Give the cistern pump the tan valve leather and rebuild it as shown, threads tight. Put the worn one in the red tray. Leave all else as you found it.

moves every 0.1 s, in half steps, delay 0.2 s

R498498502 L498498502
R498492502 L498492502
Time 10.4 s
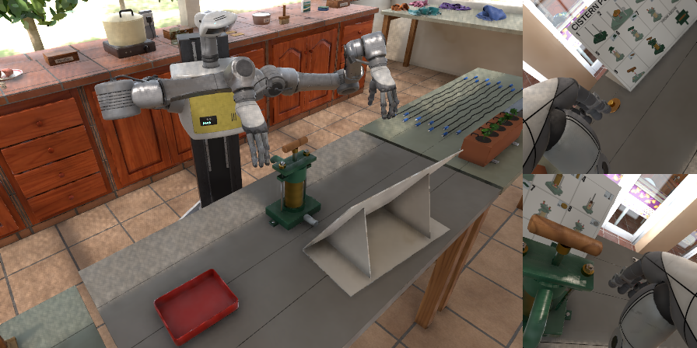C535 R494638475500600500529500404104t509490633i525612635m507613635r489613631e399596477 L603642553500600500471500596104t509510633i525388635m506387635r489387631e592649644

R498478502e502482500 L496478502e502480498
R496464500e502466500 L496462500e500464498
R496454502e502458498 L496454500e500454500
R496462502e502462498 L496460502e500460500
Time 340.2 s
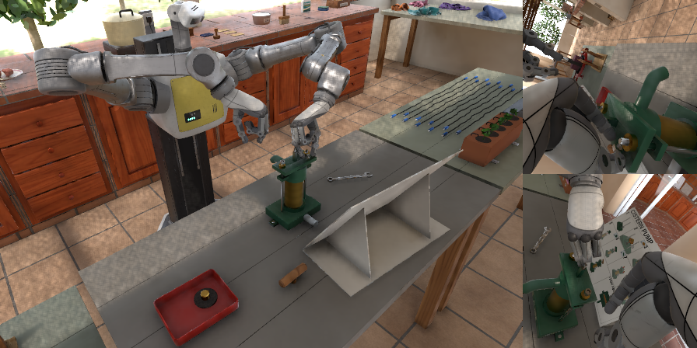C535 R491618459500600500600500492011t515531634i516570635m507547580r489544571e377570460 L531641475511589456592508537009t516467634i516432636m507453580r489457571e560587591

hold
L498498502
L498494502
L498494504
L497496508
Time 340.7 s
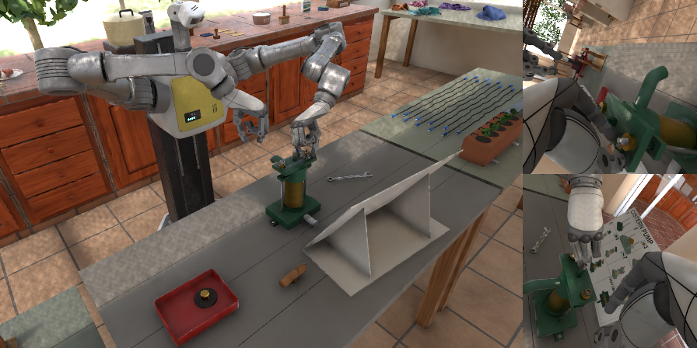C535 R491618459500600500600500492011t515531634i516570635m507547580r489544571e377570460 L531641475511589456592508537009t516467634i516432636m507453580r489457571e560588591

L497500508
L498502504
L500504502
hold
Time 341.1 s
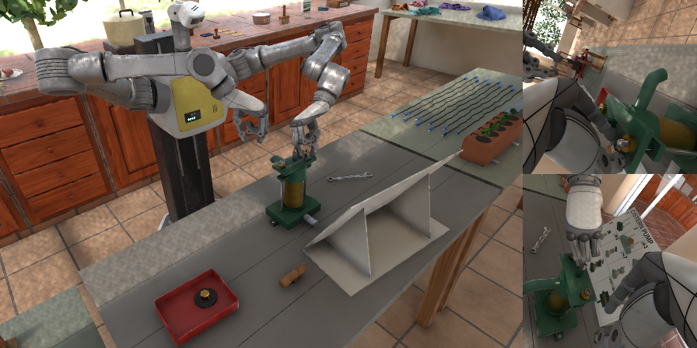C535 R491618459500600500600500492011t515531634i516570635m507547580r489544571e377570460 L530641476510589456592508537009t516467634i516432636m507453580r489457571e561587591

hold
L498486502
L500468502
L500456502
L500456506500498500500e494482500
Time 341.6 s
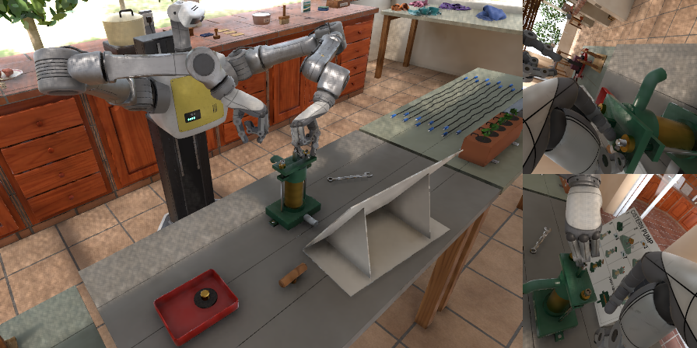C535 R491618459500600500600500492011t515531634i516570635m507547580r489544571e377570460 L530640476510589456592508537009t516467634i516432636m507453580r489457571e561587591

L507462510500494502500e494480506
L511470513502488506500
L509482513505476510500
L505490508507468512500
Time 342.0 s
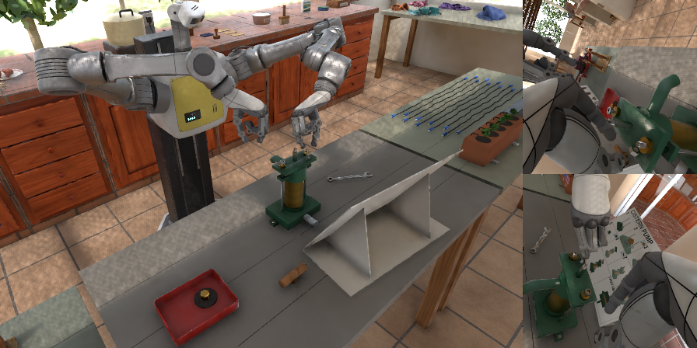C535 R491618459500600500600500492011t515531634i516570635m507547580r489544571e377570460 L531632477511589456592508539009t516467634i516432636m507453580r489457571e560583593

L502496506507464513500
L500498504507464513500
L500498504507464513500e480458504
L498498504507464513500
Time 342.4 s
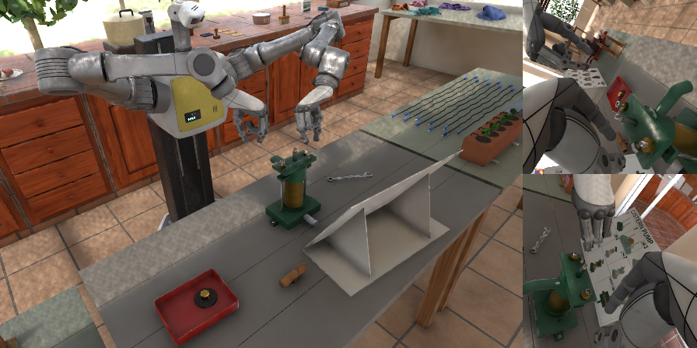C535 R491618459500600500600500492011t515531634i516570635m507547580r489544571e377570460 L533630479512592462581513557009t516467634i516432636m507453580r489457571e558578596

L498498504507464513500
L498500504509464513500
L500500504509464513500
L500500504507464513500e457442487
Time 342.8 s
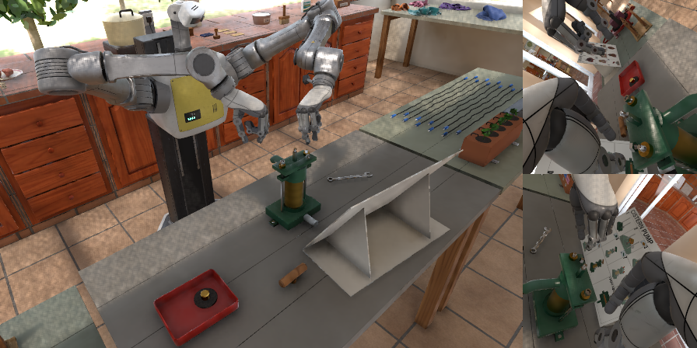C535 R491618459500600500600500492011t515531634i516570635m507547580r489544571e377570460 L533630479511595471562517577009t516467634i516432636m507453580r489457571e554569598

L498500504507464512500
L496500504507464512500
L498502504509462513500
L500502504509462513500
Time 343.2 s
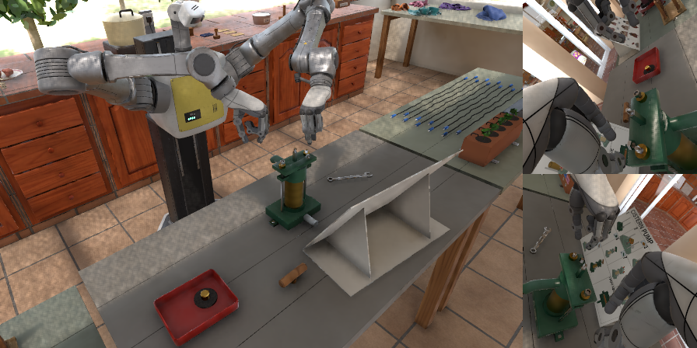C535 R491618459500600500600500492011t515531634i516570635m507547580r489543571e377570460 L533631480508597479538517591009t516467634i516432636m507453580r489457571e545557596

L500502504507464513500
L500500504507464512500
L502500504507464512500
L500500504509464511500
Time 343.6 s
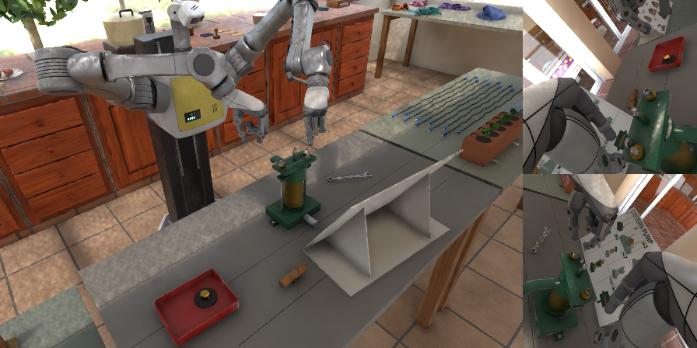C535 R491618459500600500600500492011t515531634i516570635m507547580r489544571e377570460 L533631481502599486512513598009t516467634i516432636m507453580r489457571e531545591

L500502504509464513500
L502502504509462513500
L502502504507464513500
L500500504507466512500
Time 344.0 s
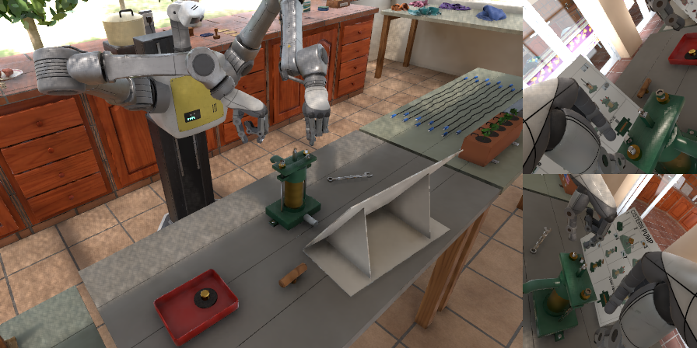C535 R491618459500600500600500492011t515531634i516570635m507547580r489544571e377570460 L533632481495600492485507599009t516467634i516432636m507453580r489457571e518538585

L498500506504478506500
L498500504
hold
hold
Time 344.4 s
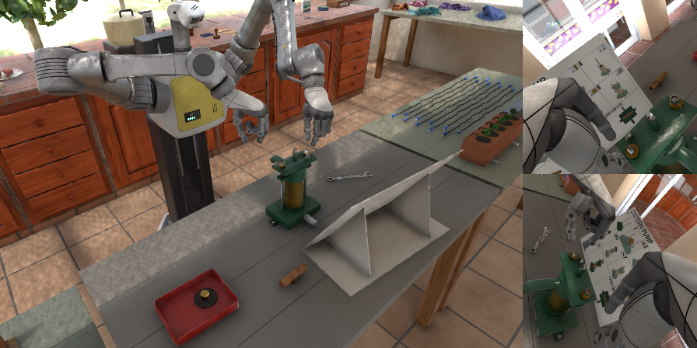C535 R491618459500600500600500492011t515531634i516570635m507547580r489544571e377570460 L533632482488599495463500593009t516467634i516432636m507453580r489457571e510536581

hold
hold
L500498504
hold
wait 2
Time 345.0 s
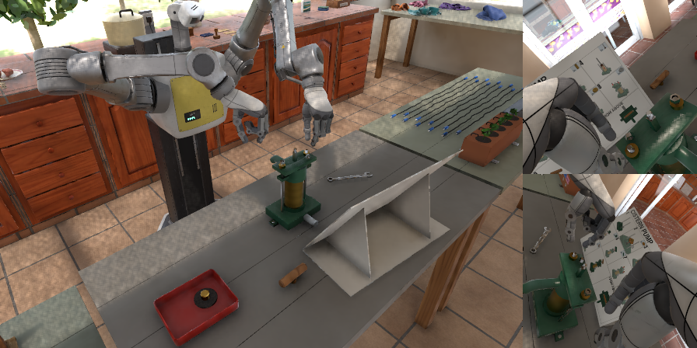C535 R491618459500600500600500492011t515531634i516570635m507547580r489544571e377570460 L533632482489599495462501593009t516467634i516432636m507453580r489457571e509535580

L500508504t500502500i500497500
L500516504t499505500i500494500
L500522502
L500520500502502502500e521518490
L502520502e544522505
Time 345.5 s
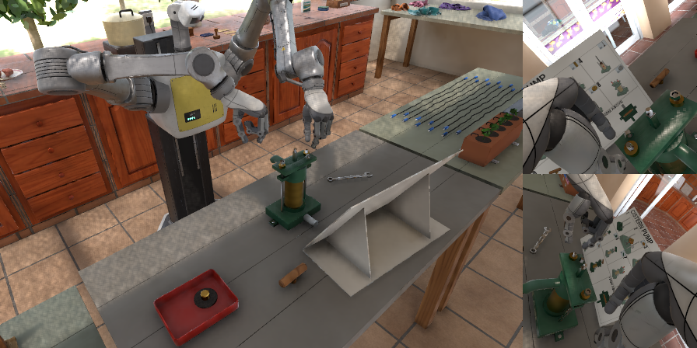C535 R491618459500600500600500492011t515531634i516570635m507547580r489544571e377570460 L534635482489599495462501593014t515470634i517428636m507453580r489457571e508536579

L502518504500500500500e555522514
L500516506e547520510
L496514504e537518505
hold
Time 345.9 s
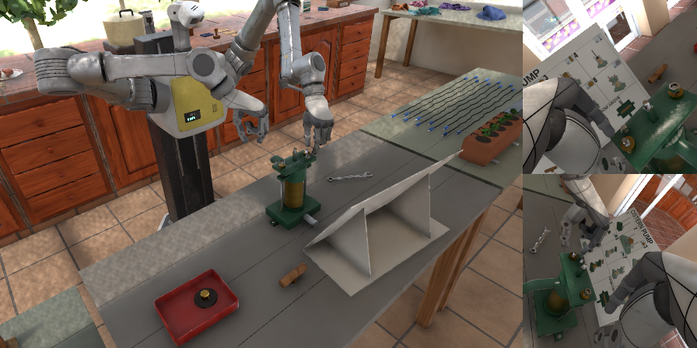C535 R491618459500600500600500492011t515531634i516570635m507547580r489543571e377570460 L534639482489599496463499593016t515472634i517426636m507453580r489457571e514539579

hold
hold
hold
L496500502e512508499
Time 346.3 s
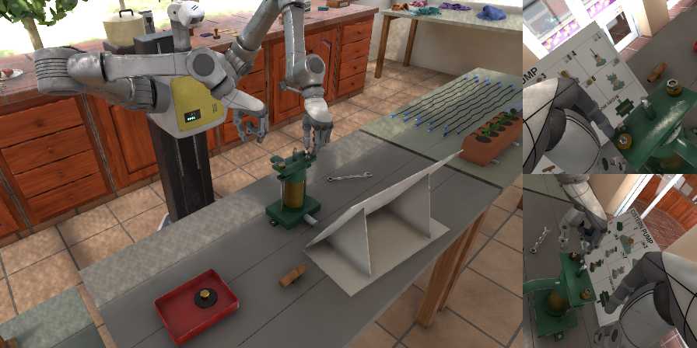C535 R491618459500600500600500492011t515531634i516570635m507547580r489544571e377570460 L534640482489599496463499593016t515472634i517426636m507453580r489457571e518540580

L494500500e516512501
L492500501e518512503
L492500501e518512503
L490498501e518510501
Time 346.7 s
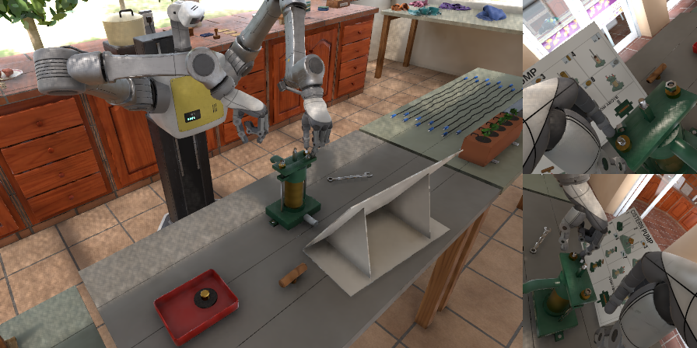C535 R491619459500600500600500492011t515531634i516570635m507547580r489543571e377570460 L533640481488599496463500593016t515472634i517426636m507453580r489457571e520541581

L492498503e518512501
L492500501e518512501
L494502500e516514499
hold
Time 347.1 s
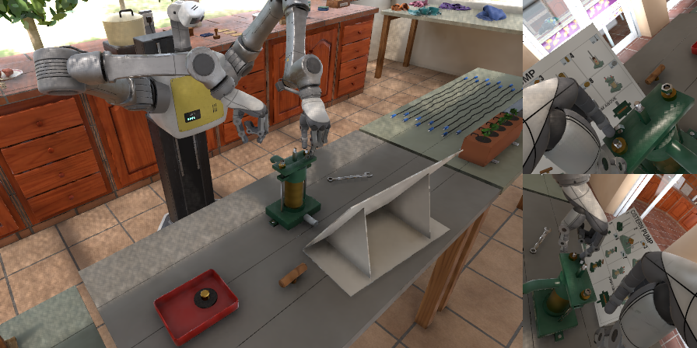C535 R491618459500600500600500492011t515531634i516570635m507547580r489543571e377570460 L532640481489599496463500593016t515472634i517426636m507453580r489457571e523543582

L498498504
hold
hold
L496500500e510508495
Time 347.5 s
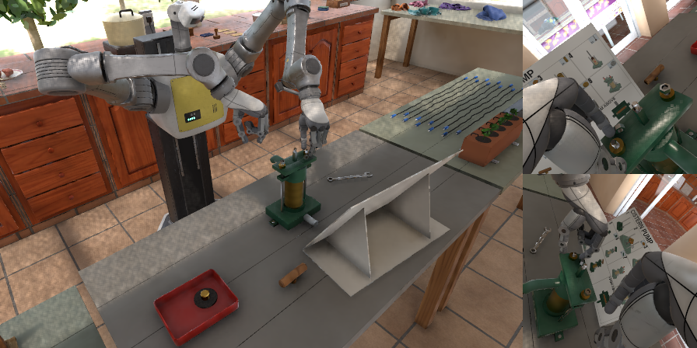C535 R491618459500600500600500492011t515531634i516570635m507547580r489544571e377570460 L531640481489599496463500593016t515472634i517426636m507453580r489457571e525544583

L492500501e516512497
L492500501e516512499
L492500501e516514499
L490498501e516514499
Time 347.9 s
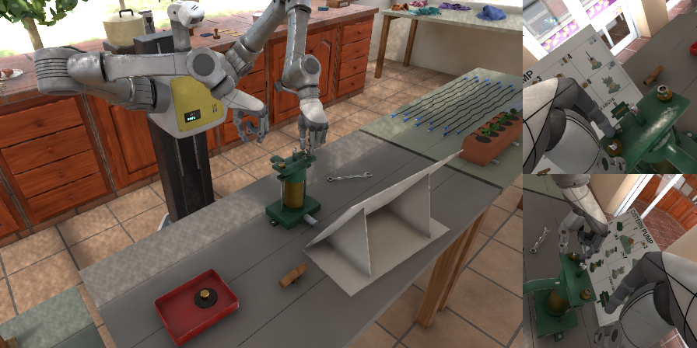C535 R491618459500600500600500492011t515531634i516570635m507547580r489544571e377570460 L530640480489599496463500593016t515472634i517426636m507453580r489457571e526545583

L492498501e516514499
L498498498e516514497
L504496496e516514495
L505494492e513516493
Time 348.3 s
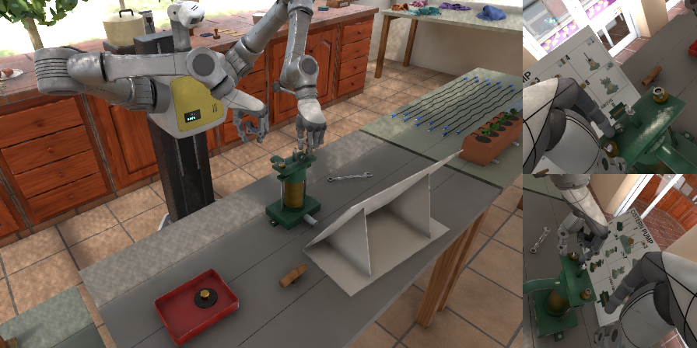C535 R491618459500600500600500492011t515531634i516570635m507547580r489544571e377570460 L529640480489599496463500593016t515472634i517426636m507453580r489457571e529547584

L503494488e513518491
L497496488e511516489
L489496491e509514489
L485498491e509516489
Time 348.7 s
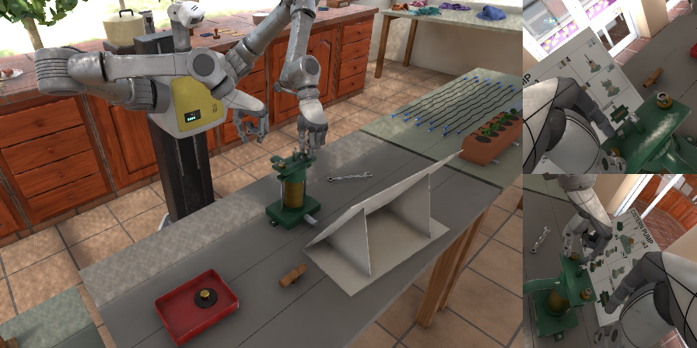C535 R491618459500600500600500492011t515531634i516570635m507547580r489544571e377570460 L529640477488599496463499593016t515472634i517426636m507453580r489457571e532549584

L485498493e509516489
L492498497
hold
hold
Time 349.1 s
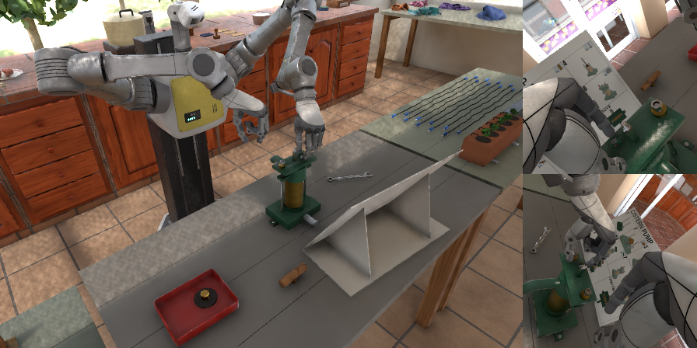C535 R491618459500600500600500492011t515531634i516570635m507547580r489543571e377570460 L527639475488599496463500593016t515472634i517426636m507453580r489457571e533552582

L498500506
L497500508
L497500510
L497500510
L497500510
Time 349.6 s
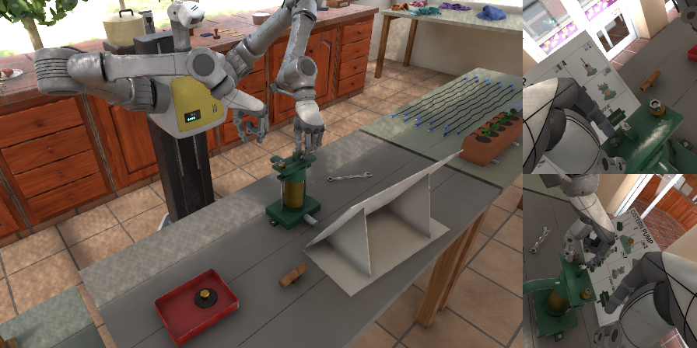C535 R491618459500600500600500492011t515531634i516570635m507547580r489543571e377570460 L527640476489599496463500593016t515472634i517426636m507453580r489457571e534552582

L497498508
L497498508
L497498508
L497496508
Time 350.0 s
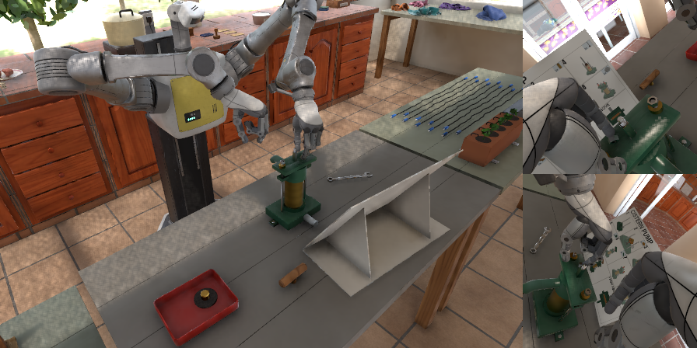C535 R491618459500600500600500492011t515531634i516570635m507547580r489543571e377570460 L526640477489599496463500593016t515472634i517426636m507453580r489457571e534551584

L498490504
L500482500
L500474498
L500468498
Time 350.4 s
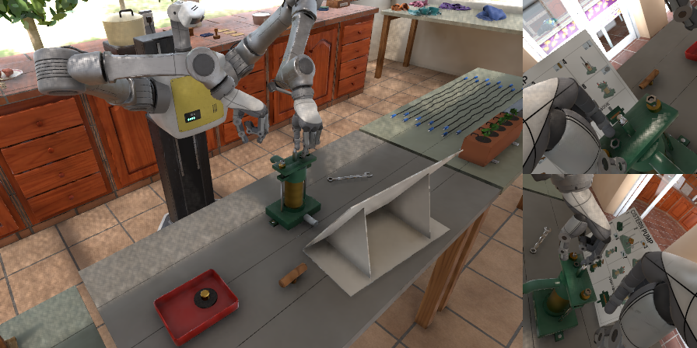C535 R491618459500600500600500492011t515531634i516570635m507547580r489543571e377570460 L526639478488599496463500593016t515472634i517426636m507453580r489457571e534551585

L502466498
L502478500e494494496
L500490500
hold
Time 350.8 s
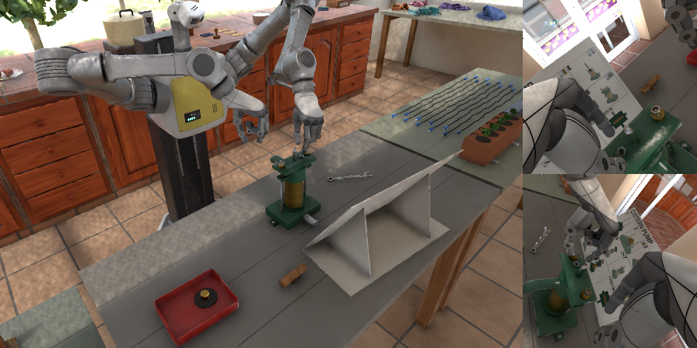C535 R491618459500600500600500492011t515531634i516570635m507547580r489543571e377570460 L526633477488599496463500593016t515472634i517426636m507453580r489457571e533549586

hold
hold
Le530528502
Le557554508
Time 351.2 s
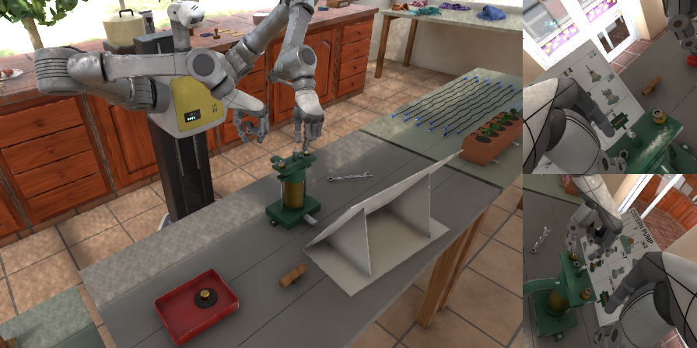C535 R491618459500600500600500492011t515531634i516570635m507547580r489544571e377570460 L526632476488599496463500593016t515472634i517426636m507453580r489457571e532548585

Le567568509
Le563570505
Le558572502
Le554576498
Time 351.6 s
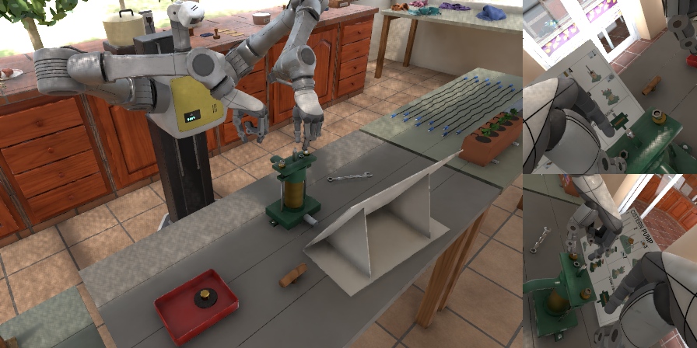C535 R491618459500600500600500492011t515531634i516570635m507547580r489543571e377570460 L526632476489599496463500593016t515472634i517426636m507453580r489457571e541556587

Le548578494
Le538572493
hold
hold
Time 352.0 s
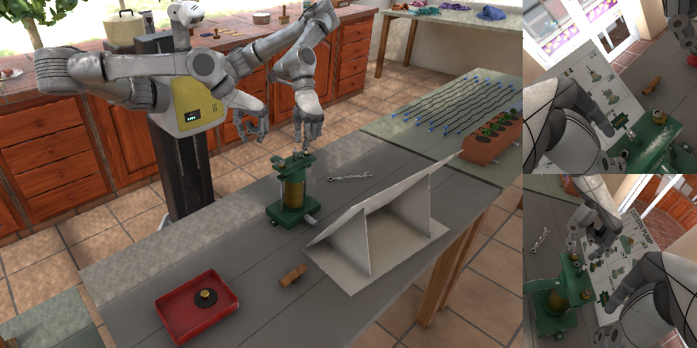C535 R491618459500600500600500492011t515531634i516570635m507547580r489543571e377570460 L526632477489599496463500593016t515472634i517426636m507453580r489457571e552571587

hold
hold
hold
Lt500501500i500498500
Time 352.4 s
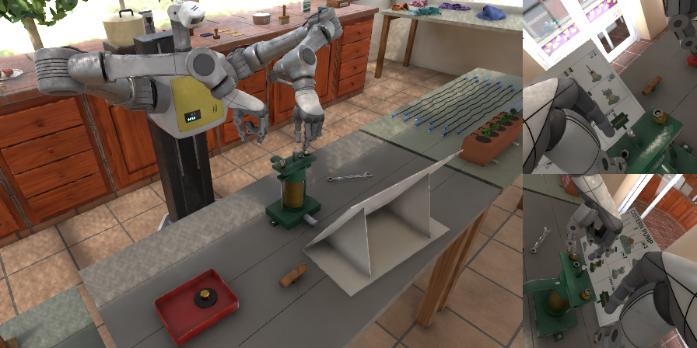C535 R491618459500600500600500492011t515531634i516570635m507547580r489543571e377570460 L526632477489599496463500593016t515472634i517426636m507453580r489457571e554576587

Lt499508501i499490501
Lt496521502i499478502
Lt495530500i499468499
Lt496529498i501476498
Lt497519497i501484497
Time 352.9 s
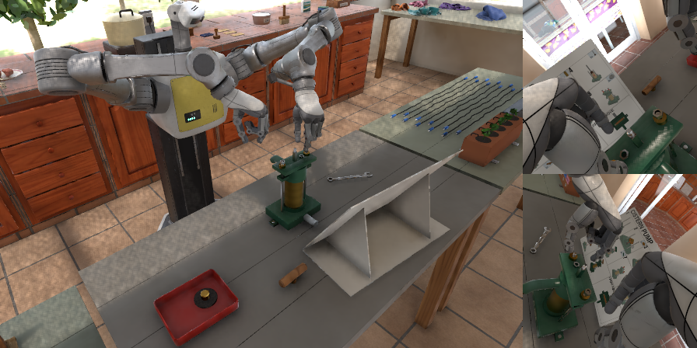C535 R491618459500600500600500492011t515531634i516570635m507547580r489543571e377570460 L526632477488599496463500593030t513480636i516415637m507453580r489457571e554576587

hold
hold
hold
L500500502500504500500t501497501i500503501
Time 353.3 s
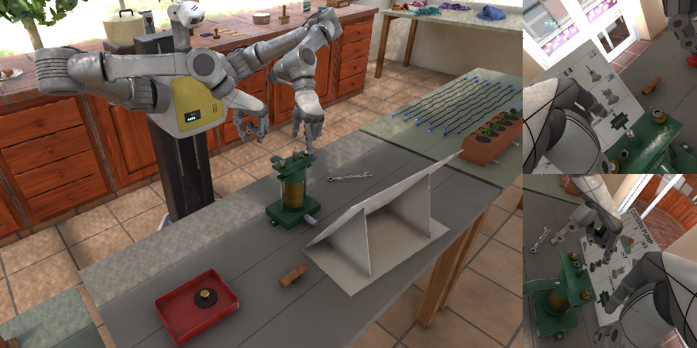C535 R491618459500600500600500492011t515531634i516570635m507547580r489543571e377570460 L526632477488599496463500593072t509509633i517389635m507453580r489457571e554576587

L502500502500506500500t501494501i500506501
L502500502500506498500t502491500i500509500
L500500502500506498500t502490500i500510500
L500500502500506498500t502490500i500509499
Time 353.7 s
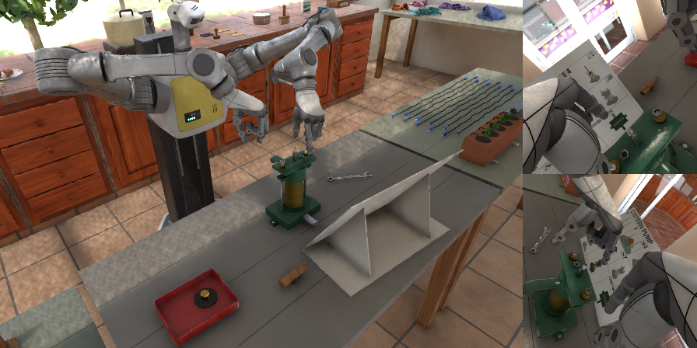C535 R491618459500600500600500492011t515531634i516570635m507547580r489543571e377570460 L526633476488599496465500594065t509505634i517395636m507453580r489457571e554576587

L500500500500508500500t502490498i500510496
L502500500500508500500t502490494i499510492
L502502502500506498500t503490491i500510490
L500502502500506498500t502490490i500509492
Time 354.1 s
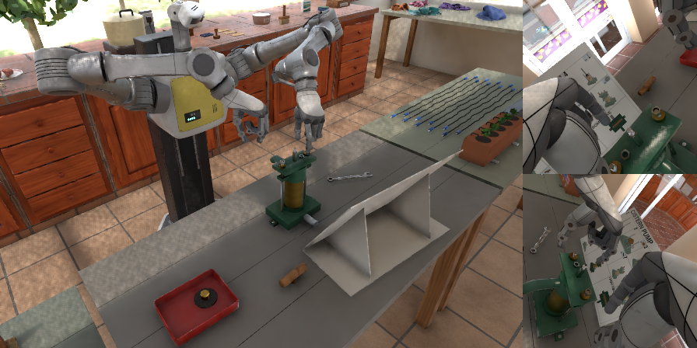C535 R491618459500600500600500492011t515531634i516570635m507547580r489543571e377570460 L527633476489599497470500595045t512492633i517409633m507453580r489457571e555577587

L500502502500506500500t502490494i501509496
L500500502500506500500t502491497i501510498
L500502502500504498500t501493499i500506499
L500502502500504498500i501505500
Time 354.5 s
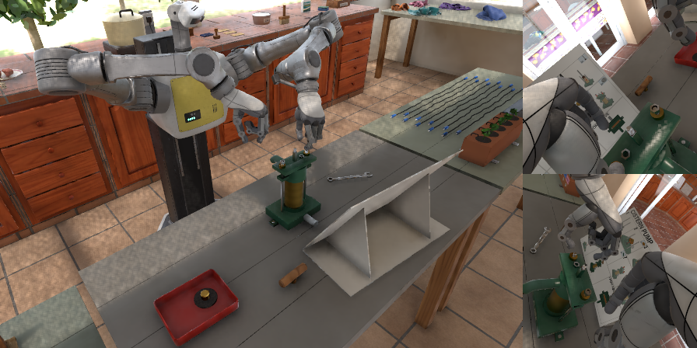C535 R491618459500600500600500492011t515531634i516570635m507547580r489543571e377570460 L527634476490599498474500597026t515479623i517421624m507453580r489457571e555577587

L500504502500504500500t501496500i501505500
L500502502500504500500t501496500
L502504502500504498500
L500502502500504498500t500499500
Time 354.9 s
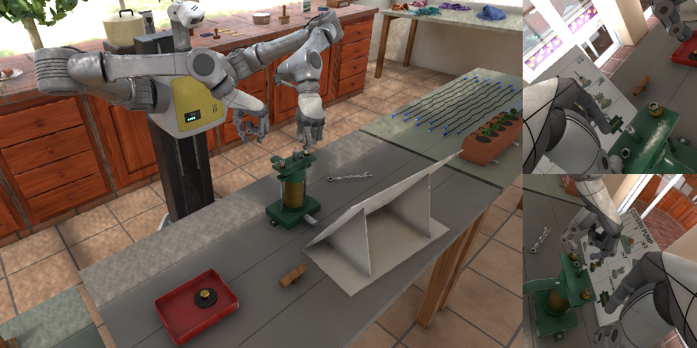C535 R491618459500600500600500492011t515531634i516570635m507547580r489543571e377570460 L527635476490600498477500597016t516473622i518428624m507453580r489457571e555578587

L500504502500504500500t500494499i500506498m500500498r500500498
Lt500498500i499500500m500500501r500499500
L500504502500502500500t500496499i500503499m500500499r500500499
Lt500501500i500497501m500500501r500500501
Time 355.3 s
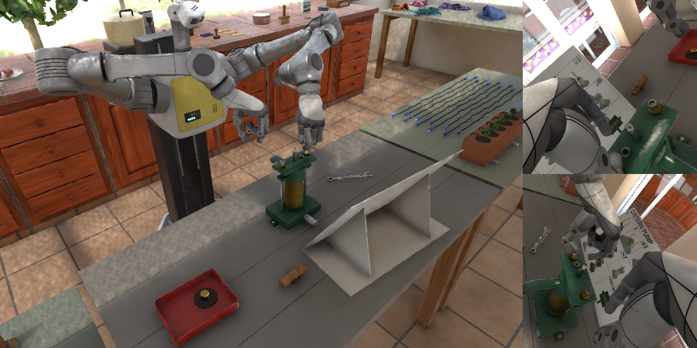C535 R491618459500600500600500492011t515531634i516570635m507547580r489543571e377570460 L528636476491600498480500598010t517469622i518432623m507453579r489457570e556579587

L498504502i500498501
L498504502t500501501
L498504502
L500502502
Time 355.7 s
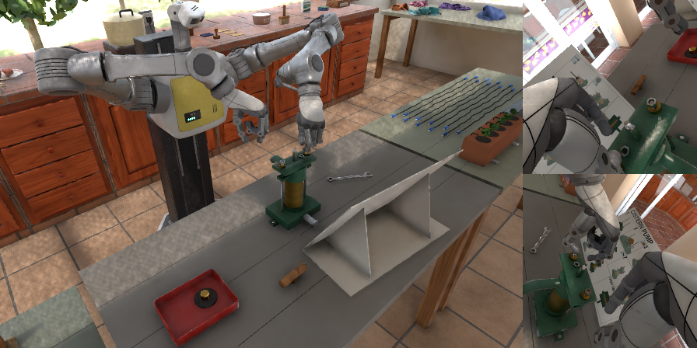C535 R491618459500600500600500492011t515531634i516570635m507547580r489543571e377570460 L528637476491600499481500598011t517469622i518430624m507453580r489457571e556579587

L500504502
L500504502
L498504502
hold
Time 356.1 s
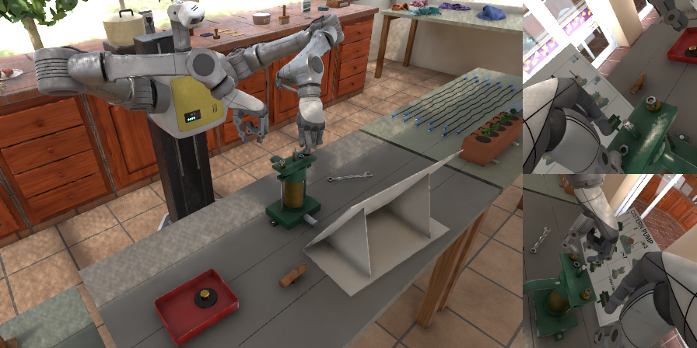C535 R491618459500600500600500492011t515531634i516570635m507547580r489543571e377570460 L528638476491600498481500598011t516469622i518430624m507453580r489457571e556580587

hold
hold
L498504502498494500500
L496508502498488500500
L496510502500486498500
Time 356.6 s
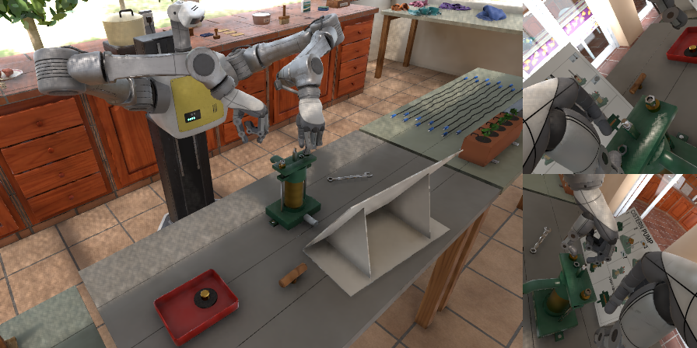C535 R491618459500600500600500492011t515531634i516570635m507547580r489543571e377570460 L528638476491600498481500598011t516469622i518430624m507453580r489457571e556580587

L496508502500486498500
L496504502
hold
hold
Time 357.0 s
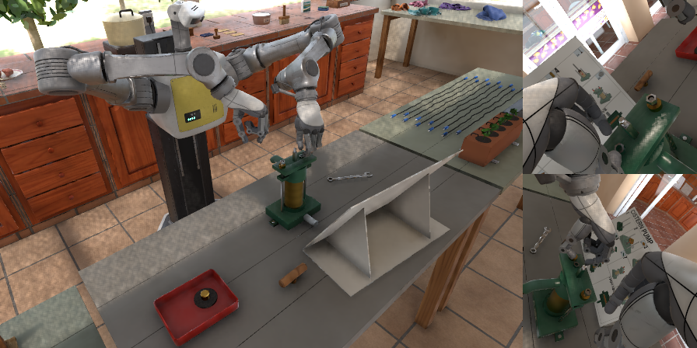C535 R491618459500600500600500492011t515531634i516570635m507547580r489543571e377570460 L527640476492600497472500596011t516469622i518430624m507453580r489457571e556581586

hold
L498508502
L498518502
L500522502
L500516502
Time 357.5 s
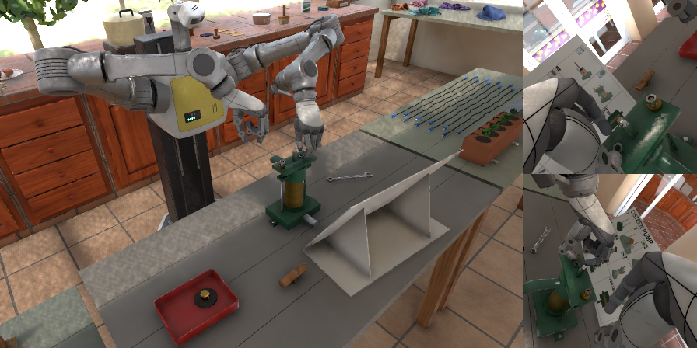C535 R491618459500600500600500492011t515531634i516570635m507547580r489543571e377570460 L527641476492600497471501596011t516469622i518430624m507453580r489457571e556581585

hold
hold
hold
hold
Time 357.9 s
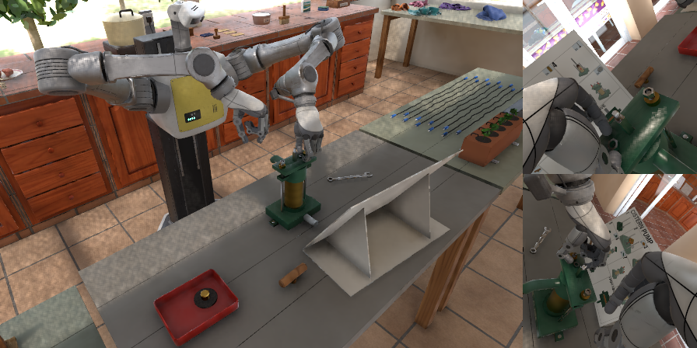C535 R491618459500600500600500492011t515531634i516570635m507547580r489543571e377570460 L527644475492600497471501596011t516469622i518430624m507453580r489457571e557583585

Lt500499500i499501500
Lt501496500i500504500
Lt501495500i500505500
Lt501495500
Lt501495500i501505500
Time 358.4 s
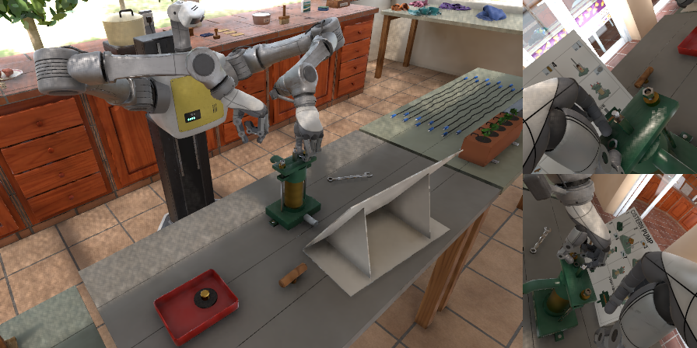C535 R491618459500600500600500492011t515531634i516570635m507547580r489543571e377570460 L527644476492600497471501596008t517467622i518432623m507453580r489457571e557583585

Lt501495500i501505500
Lt501495500
Lt500498499i500501499
Lt500495498i500504498m500500498r500500497
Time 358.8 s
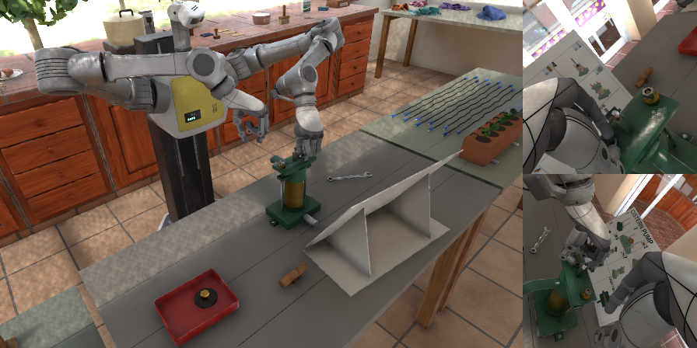C535 R491618459500600500600500492011t515531634i516570635m507547580r489543571e377570460 L527644476492600497471501596001t518462623i519436624m507453580r489457571e557583585

Lm500500496
L498494502i501505498r500500497
L498490502m500500497r500500497
L500488502t500495498m500500497r500500497
L500490502m500500497r500500497
